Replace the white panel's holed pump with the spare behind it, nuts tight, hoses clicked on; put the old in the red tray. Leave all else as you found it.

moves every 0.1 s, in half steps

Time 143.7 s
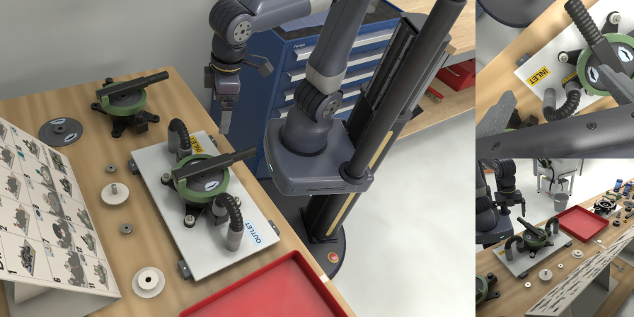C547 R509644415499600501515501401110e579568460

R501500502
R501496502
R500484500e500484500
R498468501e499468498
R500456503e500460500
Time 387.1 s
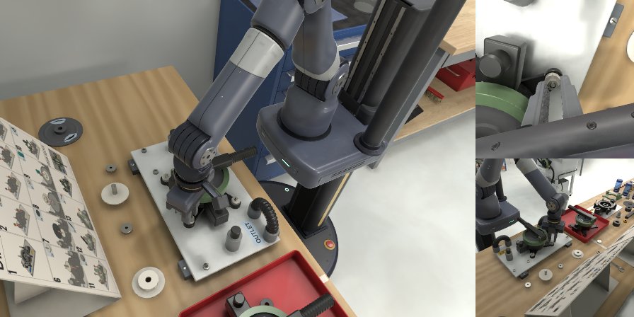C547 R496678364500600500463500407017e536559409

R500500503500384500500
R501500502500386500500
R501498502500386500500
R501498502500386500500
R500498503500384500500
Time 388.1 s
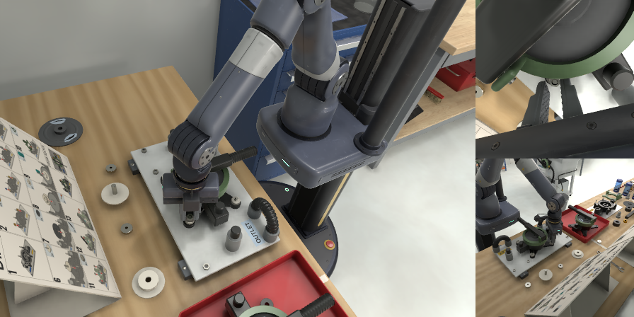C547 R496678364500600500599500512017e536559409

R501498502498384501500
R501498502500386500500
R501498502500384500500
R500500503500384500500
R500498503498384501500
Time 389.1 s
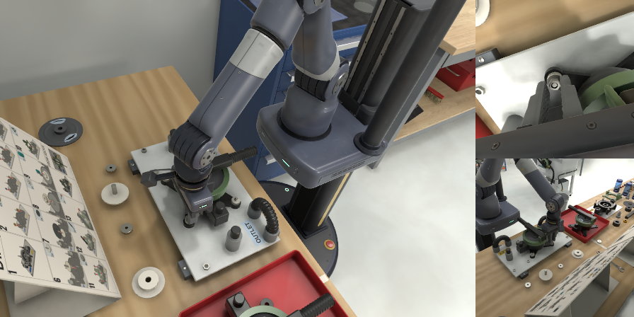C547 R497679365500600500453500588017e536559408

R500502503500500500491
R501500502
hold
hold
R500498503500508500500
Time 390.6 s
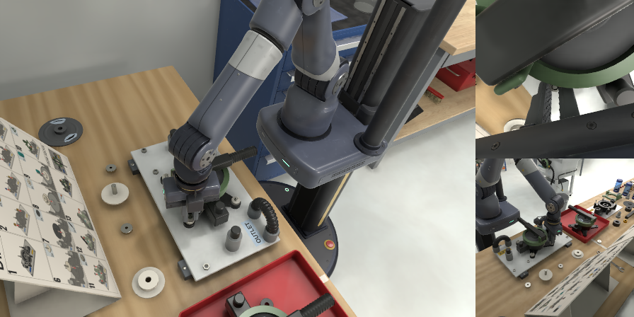C547 R497680364500600500598500518012e536560408

R500498503500614500500
R500498503500616500500
R500498503500614500500
R500498503500616500500
R500498503500616500500
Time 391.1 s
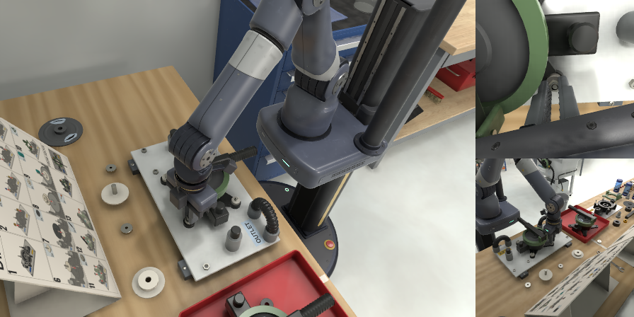C547 R497680364500600500561500421012e536559408

R500498503502614499500
R500498503502614499500
R500498503500614500500
R500498503500614500500
R500498503500616500500
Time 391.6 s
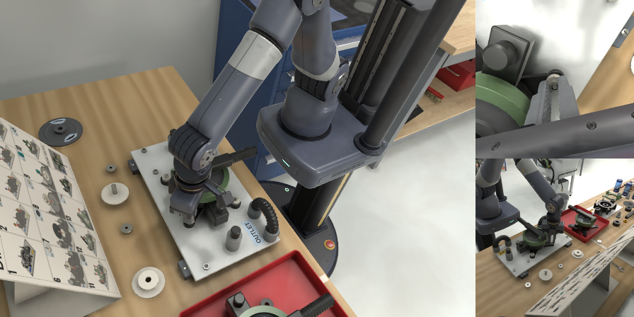C547 R497680364500600500459500409012e535560408

R500498503501616502500
R500498503501616502500
R500498503500616500500
R500498503500608500500
R500498503500566500500
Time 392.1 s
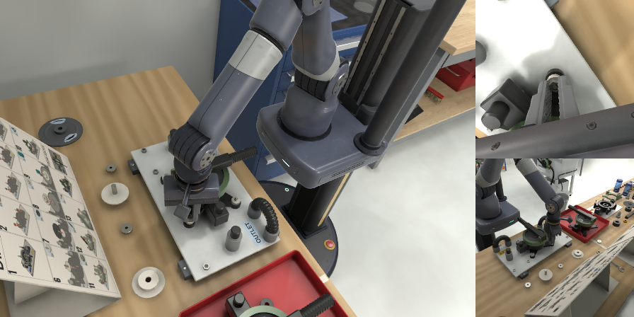C547 R497680364500600500401500483012e536560408

R500498503500524500500
hold
hold
R500498503500498500510
R500498503500500500505
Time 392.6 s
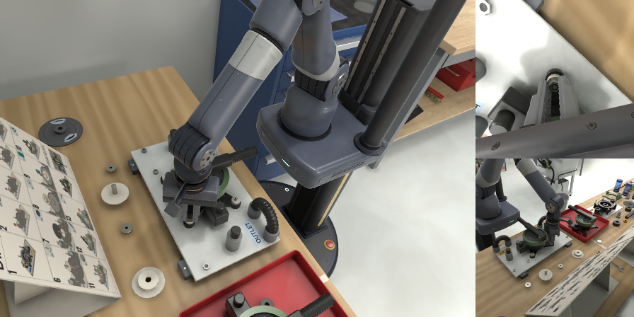C547 R497680364500600500400500503013e535560408

R501498502500492500500
R501494502500452500500
R501488502500408500500
R500488500500388500500
R500494497500386500500
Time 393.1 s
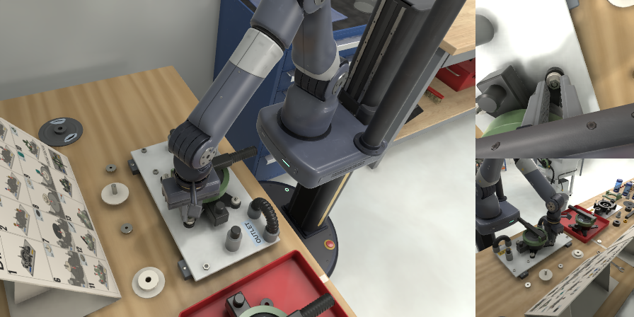C547 R496679364500600500409500458017e536559409

R502498499500386500500
R500498500500384500500
R500498503497386500500
R500500503499384498500
R500498503500384500500
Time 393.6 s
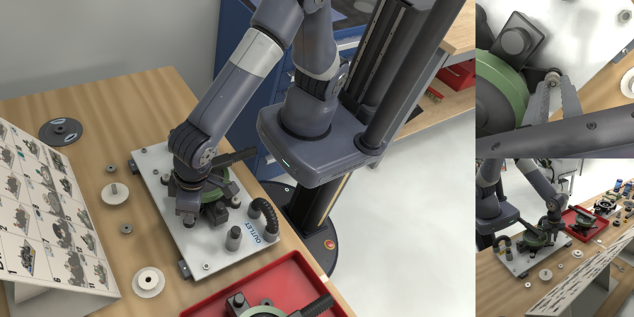C547 R496678364500600500507500400017e536559409

R501498502498386501500
R501498502498384501500
R501500502500386500500
R501500502500386500500
R500498503500384500500
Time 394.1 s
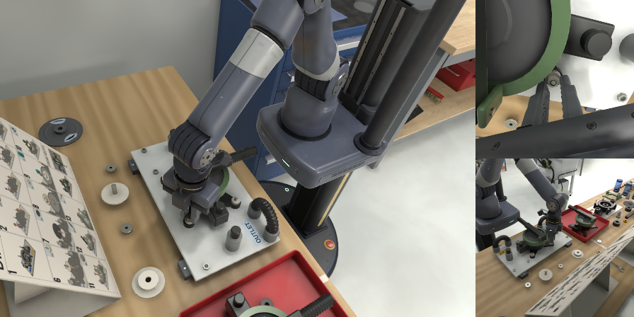C547 R496678364500600500591500459017e536559408

R500498503500384500500
R501498502498384501500
R501498502498386501500
R501498502500386500500
R500500503500382500500
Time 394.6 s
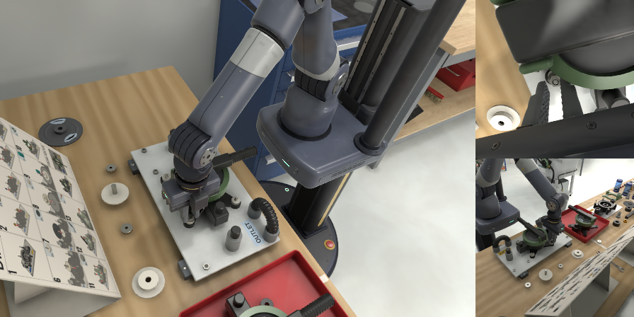C547 R496678364500600500585500553017e536559409

R500500503500384500500
R500498503500384500500
R501498502498384501500
R501498504497384500500
R502500506500392500500
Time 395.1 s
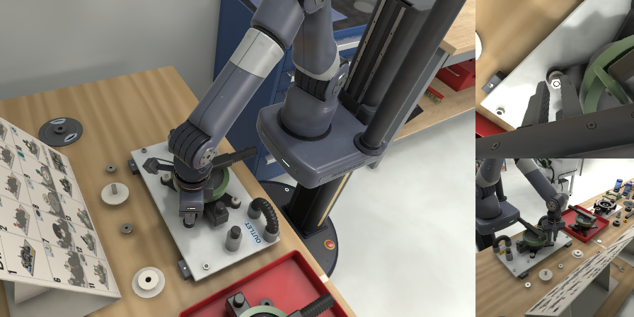C547 R496678364500600500481500598017e536559409

R502504506500432500500
R501510504
R500508503
R501504502500500500491
hold
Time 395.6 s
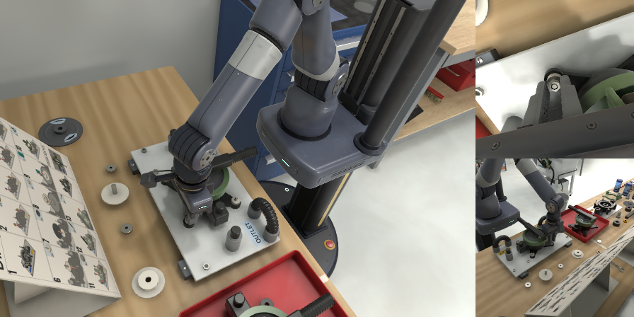C547 R497680364500600500453500588013e536560408

R500498503
hold
R500498503500508500500
R500498503500548500500
R500498503500592500500
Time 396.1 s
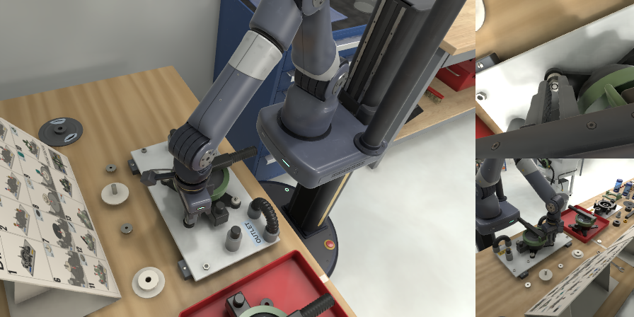C547 R497680364500600500467500594012e535560408

R500498503500612500500
R500498503500614500500
R500498503500614500500
R500498503502614499500
R500498503502614499500
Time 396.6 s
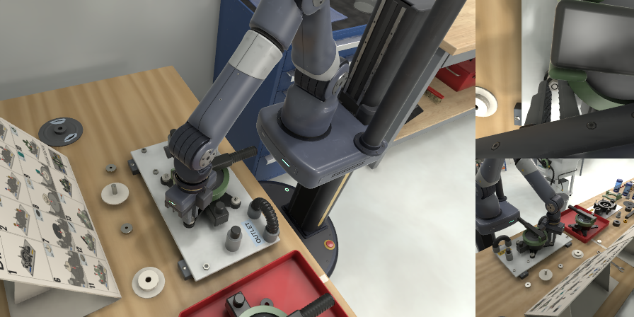C547 R497680364500600500567500574012e536559408

R500498503503614500500
R500498503501616502500
R500498503500618500500
R500498503500614500500
R500498503500612500500
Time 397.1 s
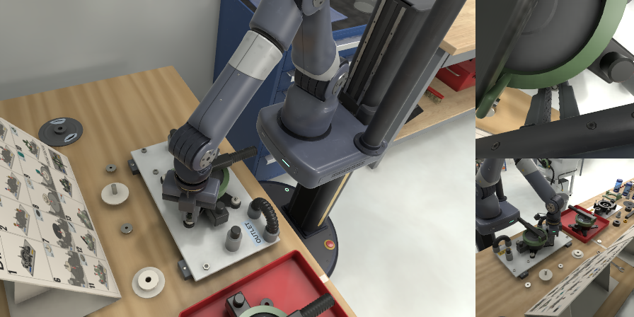C547 R497680364500600500597500475012e536560408

R500498503500614500500
R500498503500614500500
R501498504500616500500
R500498503500614500500
R500498503502614499500
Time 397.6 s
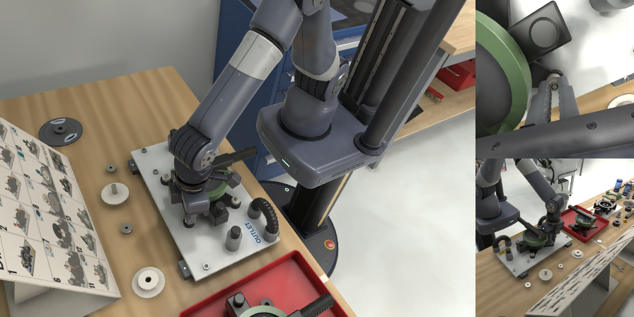C547 R497680364500600500522500402012e536560408

R500498503500614500500
R500498503500614500500
R501498502500616500500
R501498502500618500500
R501498502500614500500
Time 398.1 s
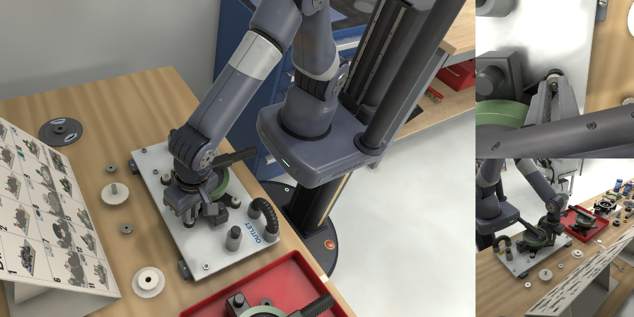C547 R497680364500600500424500435012e535560408

R500498503500616500500
R500498503500608500510
R500498503500568500505
hold
hold
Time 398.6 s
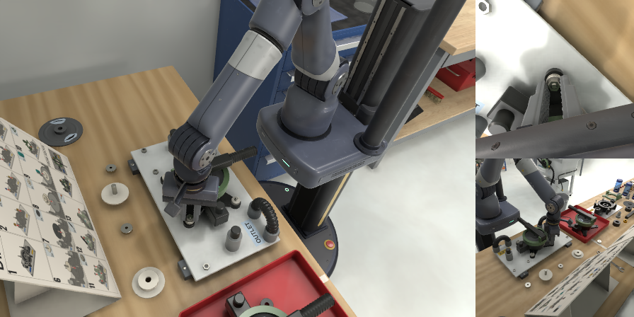C547 R496680365500600500400500503017e535560408

hold
R501500502500500500500
hold
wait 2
R501492502500452500500
R501486502500402500500
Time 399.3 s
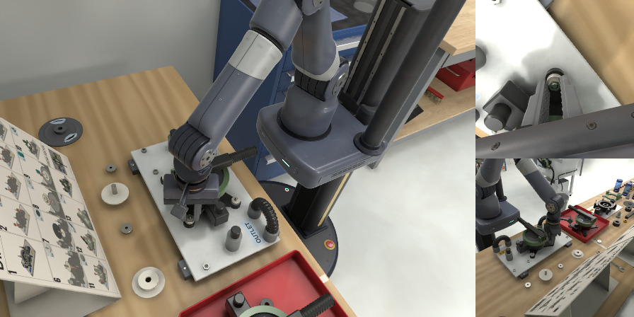C547 R497680364500600500402500479017e536559408

R500488500498384501500
R499494498498386501500
R499498498500384500500
R500498500500384500500
R501498502500384500500
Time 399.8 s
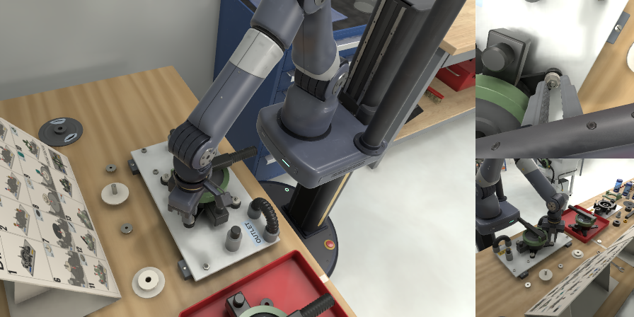C547 R496678364500600500473500404017e536559409

R501498502500384500500
R501498502500384500500
R500500503500386500500
R500500503500384500500
R501498502499386498500
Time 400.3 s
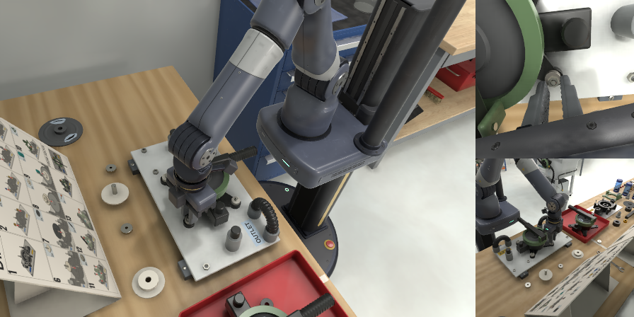C547 R496678364500600500574500433017e536559408

R501498502499386498500
R500498503498386501500
R500498503498384501500
R501498502500386500500
R501498502500386500500
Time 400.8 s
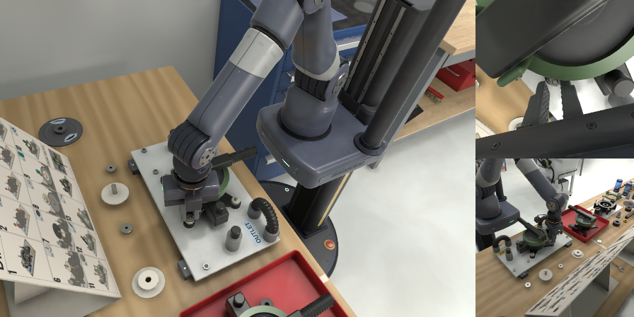C547 R496678364500600500594500533017e536559409

R501498502498384501500
R500498503498382501500
R500500503500384500500
R501500502500386500500
R501498502498386501500
